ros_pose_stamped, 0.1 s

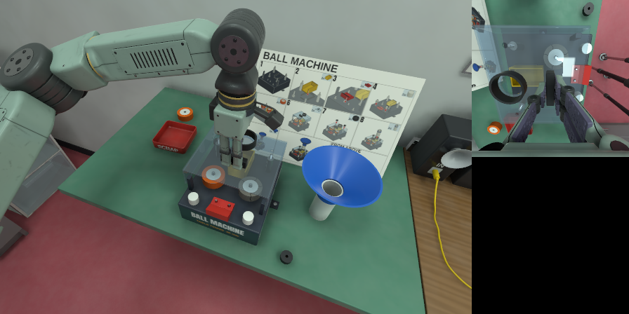R 475 -443 168, -1 0 -100, -91 42 1, 14. Base. Camera 131 -409 556, 66 -7 -75, -8 -100 3
pose: {position: {x: 0.4749, y: -0.4433, z: 0.1685}, orientation: {x: 0.536, y: -0.844, z: -0.003, w: 0.001}}
gripper: {position: 0.0135}
base: {forward: 0.0000, left: 0.0000, turn_left: 0.000}

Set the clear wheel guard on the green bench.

pose: {position: {x: 0.4749, y: -0.4433, z: 0.2015}, orientation: {x: 0.536, y: -0.844, z: -0.001, w: 0.000}}
gripper: {position: 0.0003}
base: {forward: 0.0000, left: 0.0001, turn_left: 0.000}
